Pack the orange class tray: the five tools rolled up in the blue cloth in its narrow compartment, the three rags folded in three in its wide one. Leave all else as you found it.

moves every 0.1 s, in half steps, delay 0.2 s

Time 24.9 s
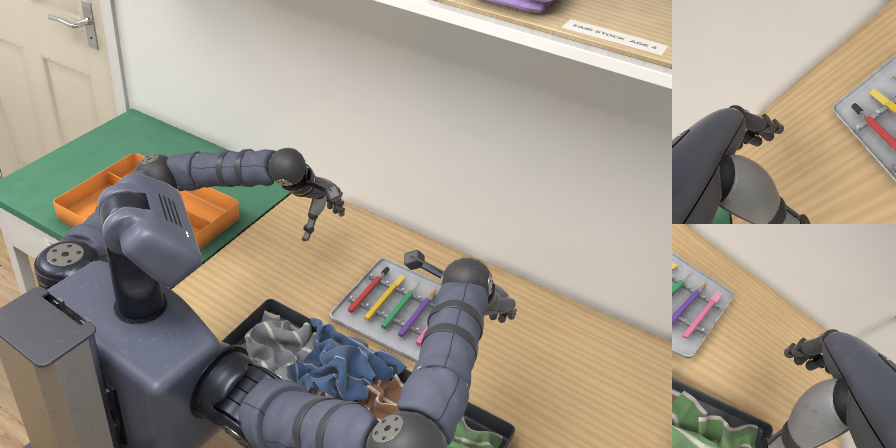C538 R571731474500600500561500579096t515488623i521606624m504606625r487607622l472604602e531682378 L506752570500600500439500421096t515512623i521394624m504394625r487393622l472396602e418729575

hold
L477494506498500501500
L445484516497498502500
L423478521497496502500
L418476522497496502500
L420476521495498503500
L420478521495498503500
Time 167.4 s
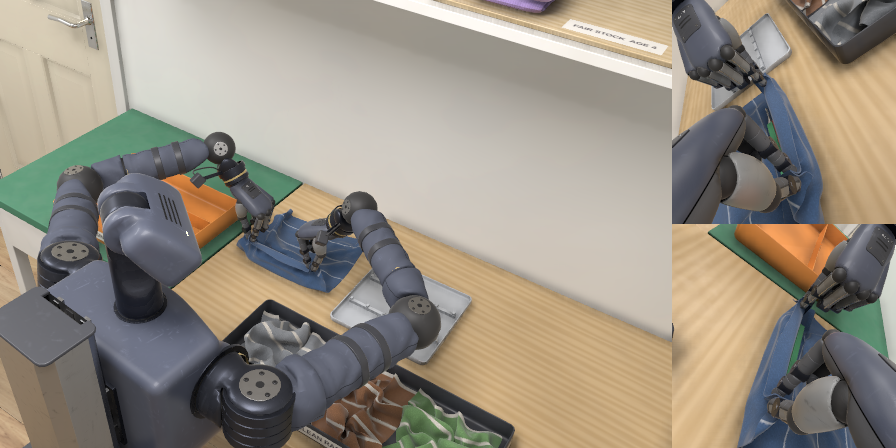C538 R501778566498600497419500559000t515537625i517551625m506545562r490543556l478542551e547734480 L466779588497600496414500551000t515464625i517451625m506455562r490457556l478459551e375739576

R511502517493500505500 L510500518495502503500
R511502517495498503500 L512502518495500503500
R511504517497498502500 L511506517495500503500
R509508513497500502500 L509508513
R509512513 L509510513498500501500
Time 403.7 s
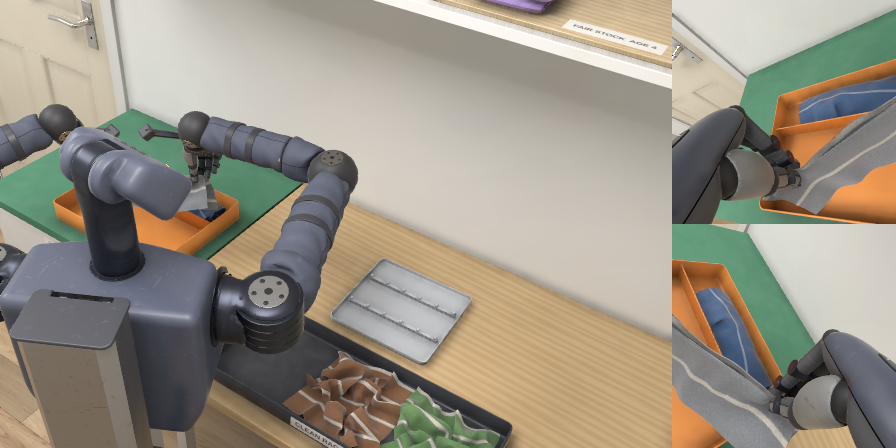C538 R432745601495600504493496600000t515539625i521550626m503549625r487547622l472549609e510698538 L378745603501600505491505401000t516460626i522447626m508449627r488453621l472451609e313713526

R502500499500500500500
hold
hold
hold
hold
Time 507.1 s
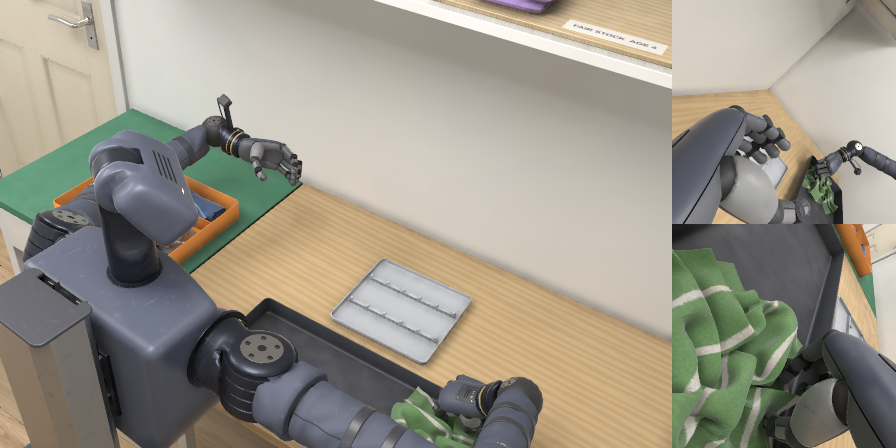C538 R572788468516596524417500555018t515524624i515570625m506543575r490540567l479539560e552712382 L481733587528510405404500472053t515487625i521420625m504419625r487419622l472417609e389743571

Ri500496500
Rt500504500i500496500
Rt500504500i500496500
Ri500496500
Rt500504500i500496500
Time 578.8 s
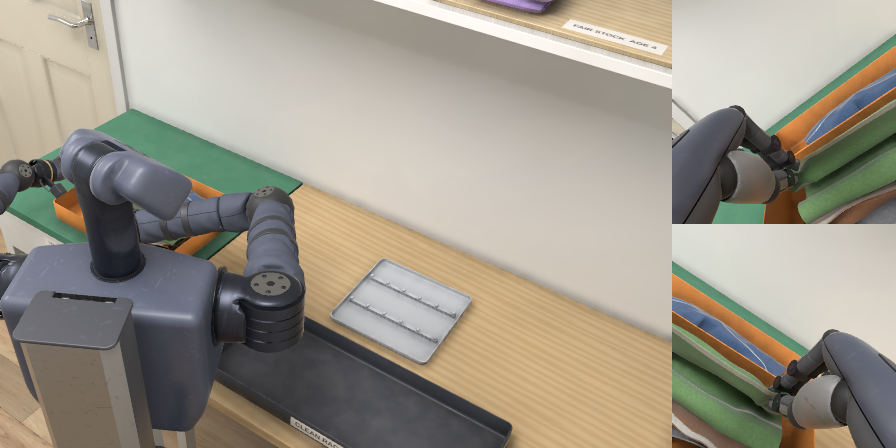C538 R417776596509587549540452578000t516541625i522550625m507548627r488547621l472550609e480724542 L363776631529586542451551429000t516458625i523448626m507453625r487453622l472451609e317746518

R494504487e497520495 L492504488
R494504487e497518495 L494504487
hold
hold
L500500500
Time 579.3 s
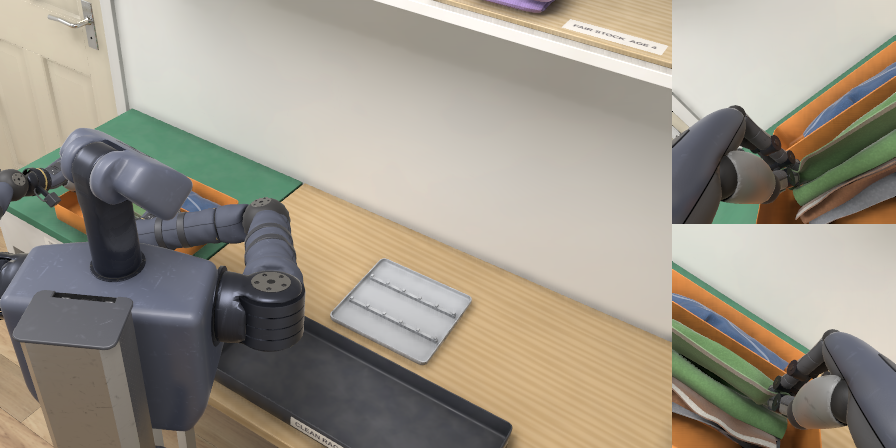C538 R415778592510586550540450577000t516541625i522550625m507548627r488547621l472550609e478730541 L361778628530585544452553430000t516458625i523448626m507453625r487453622l472451609e315748514

R500500500
Rt503533483m498490493 L500500500m498509495
Rt502523489i498489495m498496495r499504501l499504501 Lt502477489i497513494m497503497r500496500l499496501
Rt500503497i500503499m498507499r499511501l499510501 Lt500499498i498498499m497492500r499486501l499489501
Rt498488499i500513500m497515499r500516501l500516500 Lt499514500i498488499m498483500r500484500l500485500
Rt498485500i499515500m498515500r501511500 Lt499516500i498486500m499484501r501489500l500487500
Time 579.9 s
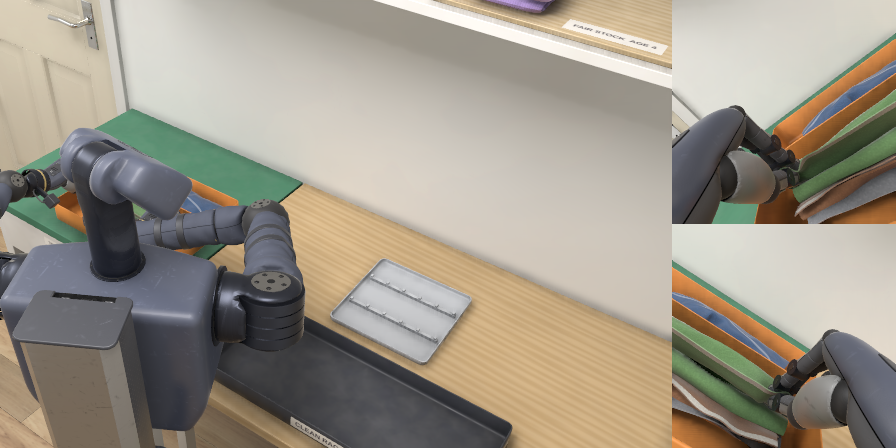C538 R415778592510586551540450577000t517542625i523551626m506550626r487549622l472551609e478730540 L361778628530585544452553430000t516457625i524448626m506452625r487451622l472449609e315748514

Rt499483501i498515499m499513500r501508499l501507499 Lt500516500i498487499m500486500r501492499l501493499
Rt500493501i498507500m499506500r500505499l501505500 Lt500507500i499494500m500494500l501495500
Ri499501500m500502500 Lt500501500i500499500m500498500
Rm500499500
Rt500501500 Li500501500
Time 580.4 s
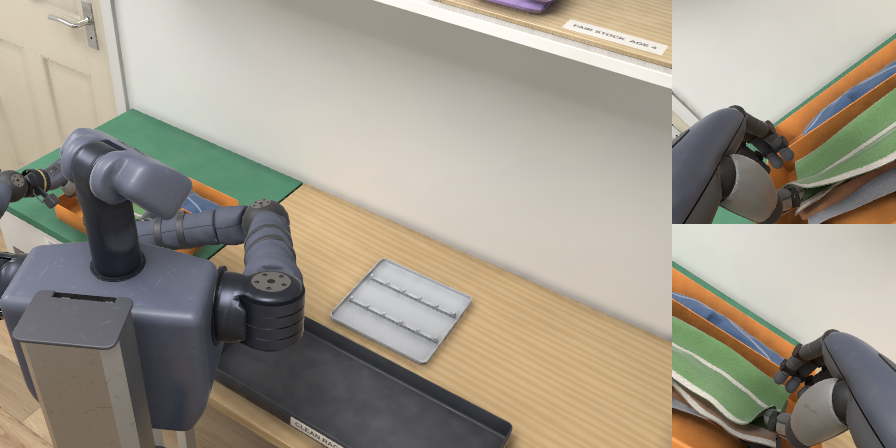C538 R415778592510586551540450577026t515526624i521568625m504567625r488565621l472567609e478730540 L361778628530585544452553430026t515474624i521433625m504433625r488434621l472433609e315748514

Rt500501500
hold
R502498499 L499498498
R500488493e504506499 L497488495
R497478488e505516497 L493478490
R496474483e504522495 L491474487
R498474482e504520495 L490474485
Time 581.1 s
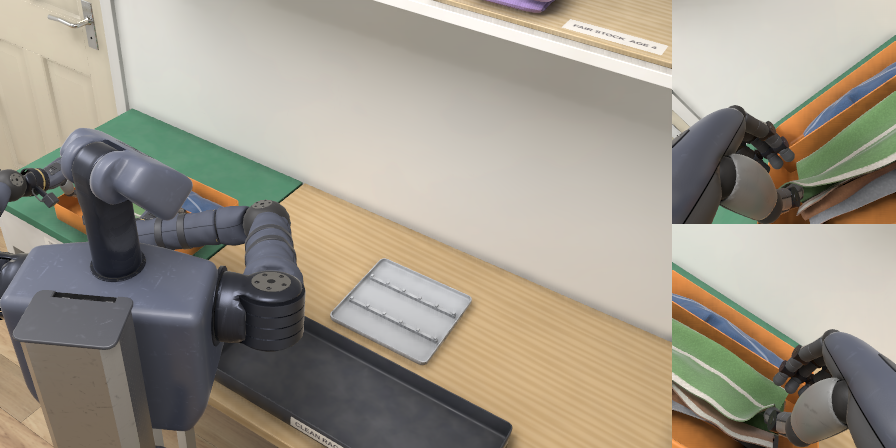C538 R414776591510586551540450577023t515528625i521566625m504566625r488566621l473568609e478730540 L360777627530585544452553430023t515472624i521434625m504434625r488434621l472432610e314747514

R497474485e504518495 L493474486
R497474488498500501500e501508497 L494472487498500501500
R497466495491500504500 L500464493492500506500
R496458505484500509500 L506458498485502510500
R497456509481500511500 L508456502482500512500
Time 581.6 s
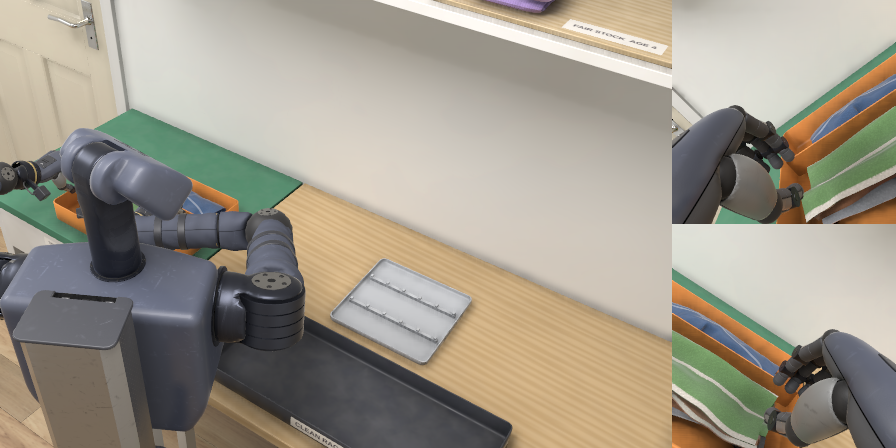C538 R413769587509587549540451578023t515528625i521566625m504566625r488566621l473568609e479735539 L358769623529586543452552429023t515472624i521434625m504434625r488434621l472432610e310743511

R495456511481500511500e504464509 L509456503480500514500
R495456511480500509500e503450512 L509454503480500514500
R495454511480500509500e505446511 L510454500482500512500
R497456509479500512500e504448509 L510456500482500512500
R496458508481500511500e505450507 L511458502482500512500
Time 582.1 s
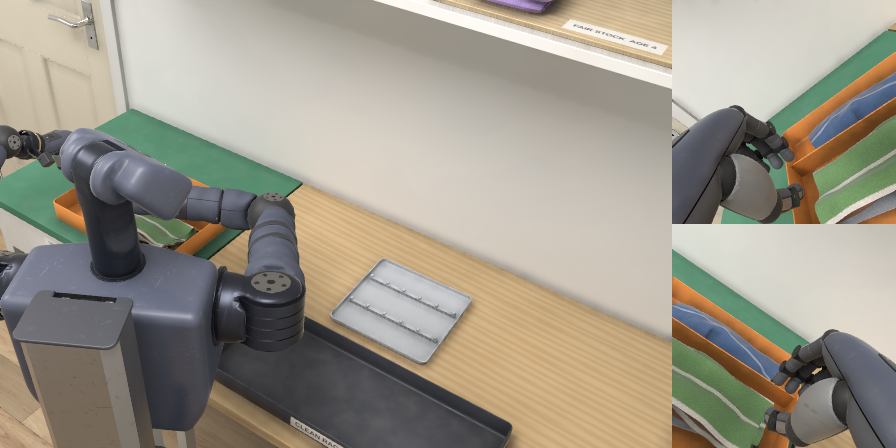C538 R412758589501595532544470585023t515528625i521566625m504566625r488566621l473568609e480727542 L360758623519594527447533422023t515472624i521434625m504434625r488434621l472432610e311733518

R499474506487500506500e502470503 L506474501488500508500
hold
L499500498
L500500500
R500498500t500496500i500504500m500504500r500504500l500504500 L500498500t500505500i500496500m500496500r500495500l500495500
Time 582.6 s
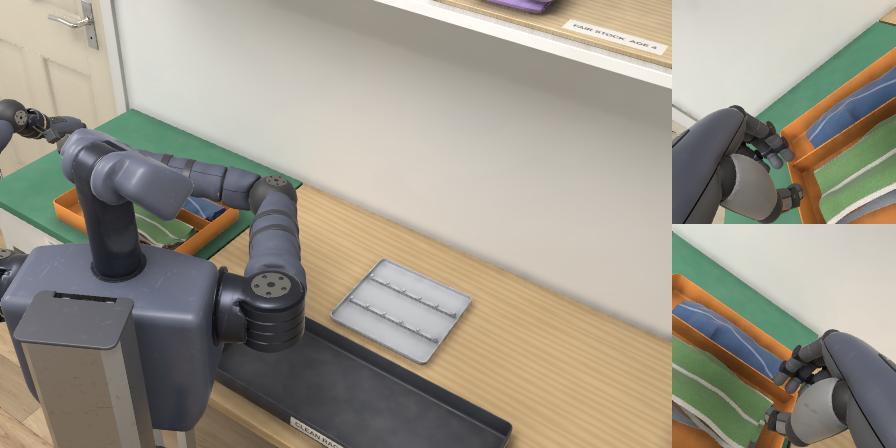C538 R411751590495598521545483588023t515528625i521566625m504566625r488566621l473568609e481717543 L361751623512598517445521419023t515472624i521434625m504434625r488434621l472432610e314728524

R499490496t500488500i500512500m500513500r500511500l500512500 L499490496t500513500i500487500m500487500r500489500l500487500
R497480492t500480500i500520500m500520500r500515501l499520500e498480501 L497480492t500521500i500480500m500479500r500482500l499479500
R498476489t500475500i500525500m500525500r500520501l499523497e497468502 L493474490t500525500i500475500m500475500r500477500l500480498
R498474489t500476500i500526499m500521501r500525500l500521494e501466502 L493474490t501524500i500477500m500478501r500477501l501482495
R498476489t501481499i500518499m500521500r500525500l501513494e498472501 L493476490t501518499i500480498m500480499r500477500l501488495
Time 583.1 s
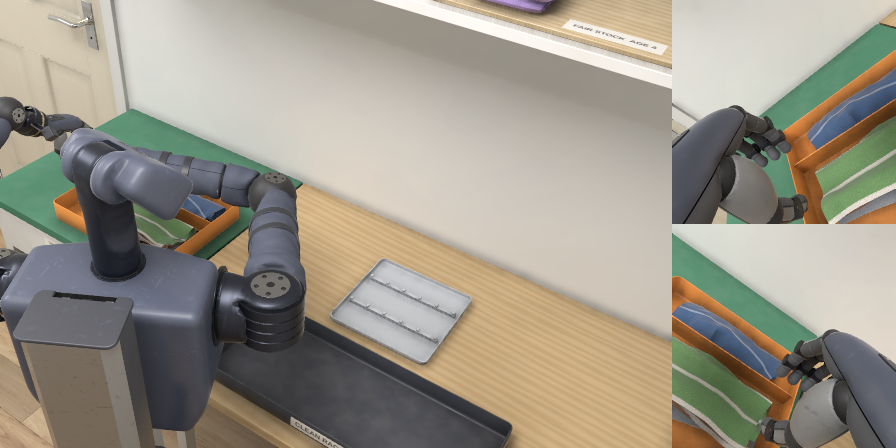C538 R410748589495598521545483588052t515514625i521581626m504581626r487578622l472585610e481715543 L361748622512598517445521419054t515487625i521419626m504418625r488420622l472415610e313727524

R499474491t500486498m500514499r500517499l500510495e497470499 L496476491t500513498m500487499
R498474489i500505499e497472499 L496474491l499493496
R498476489e499470498 L493476490l499495497
R498476489r500501500e499472498 L493474490
R498476489e496472498 L493476490
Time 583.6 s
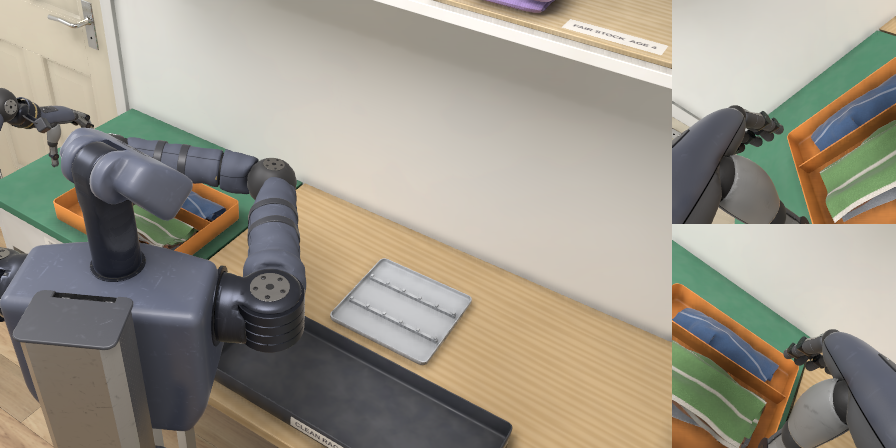C538 R410741586495598521545483588096t515488623i521605624m504606625r487606622l472604602e481707543 L359741619512598517445521419096t515511623i521395624m504394625r487393622l472400604e312724523

R498476489e498470497 L496476491
R499476491e498472497 L496476491
R497474492e499470496 L494474492
R498476489e497470495 L493476490
R498474489e497472495 L493476490
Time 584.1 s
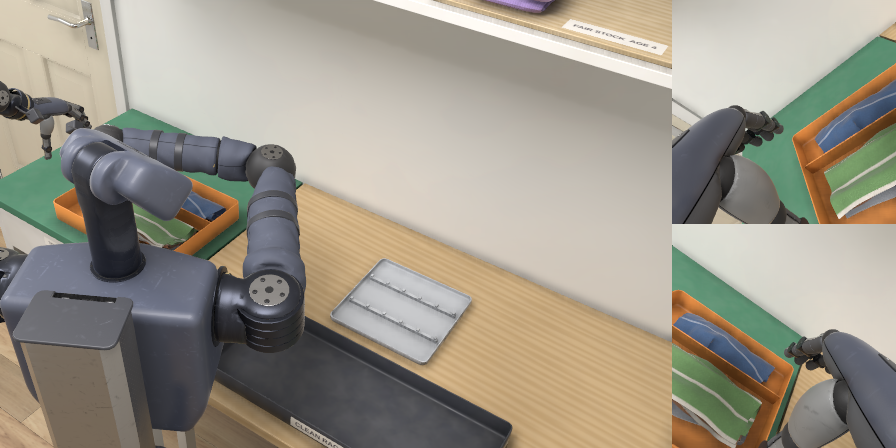C538 R409735584495598522545483588096t515487623i521606624m504606625r487607622l472604602e480699542 L357735617512598517445521419096t515512623i521395624m504394625r487393622l472399604e310722522

R498474489e497474495 L493476490
R498476489e498472494 L496474491
R498478489e497470492 L496476491
R498486494
L499496498
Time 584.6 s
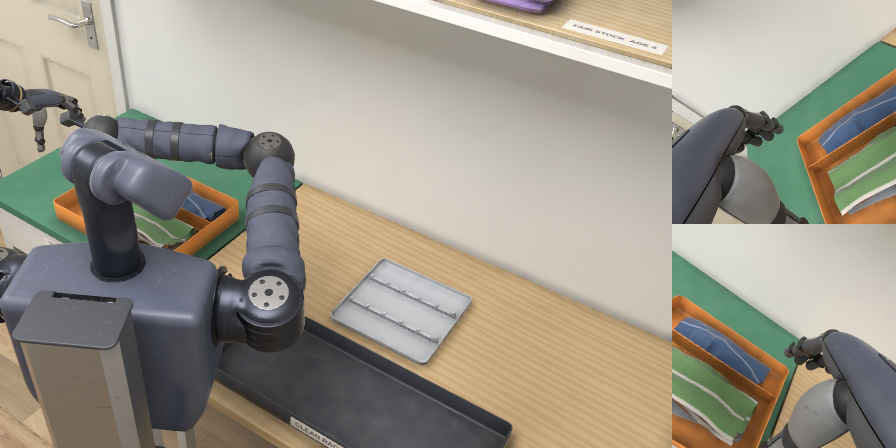C538 R408728581495598521545483588096t515487623i521606624m504606625r487607622l472604602e480691541 L356728615512598517445521419096t515512623i521395624m504394625r487393622l472399604e309719521

hold
hold
hold
hold
hold
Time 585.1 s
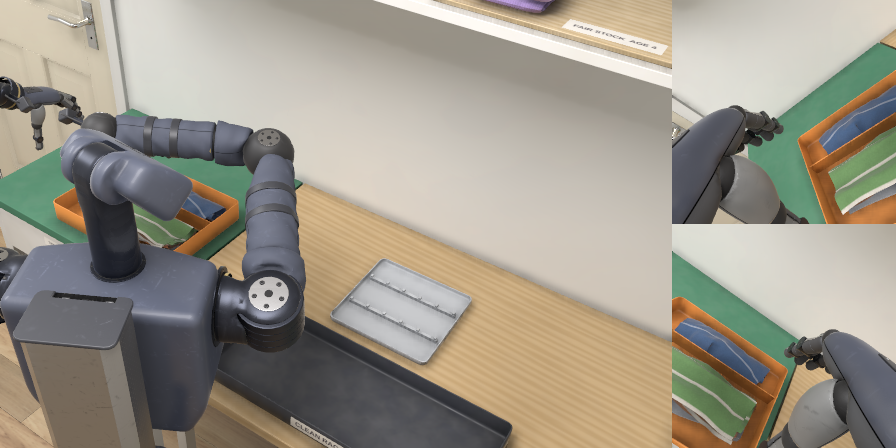C538 R408727581495598521545483588096t515487623i521606624m504606625r487607622l472604602e479689540 L355727614512598517445521419096t515512623i521395624m504394625r487393622l472399604e309719521

hold
hold
hold
hold
hold
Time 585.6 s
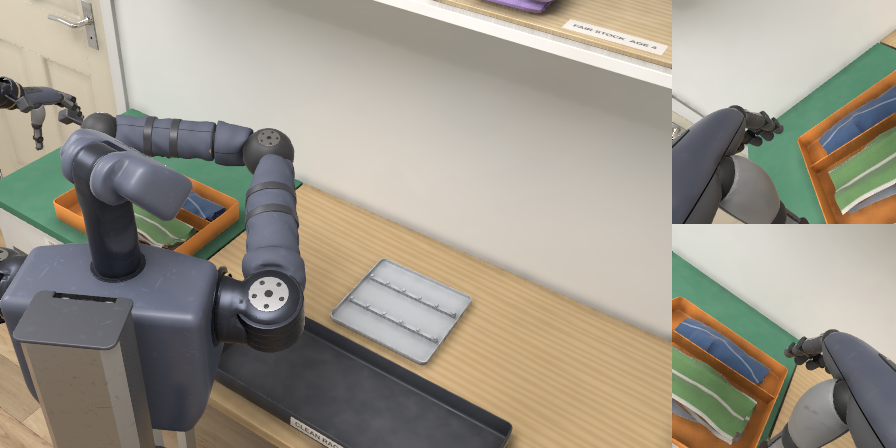C538 R408727581495598521545483588096t515487623i521606624m504606625r487607622l472604602e479689540 L355727614512598517445521419096t515512623i521395624m504394625r487393622l472399604e309719521

hold
hold
hold
hold
hold
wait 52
done
